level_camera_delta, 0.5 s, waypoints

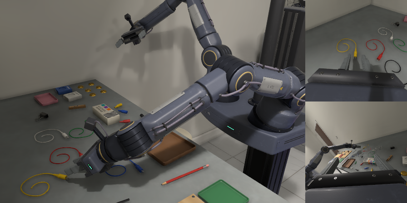R -105 294 1284, -18 7 -98, -89 41 20, 110. L -213 499 630, -78 57 24, 30 1 95, 33. Camera 553, 1 42 91, 100 -2 0

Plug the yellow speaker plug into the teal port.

R500500500500500500500 L476531507
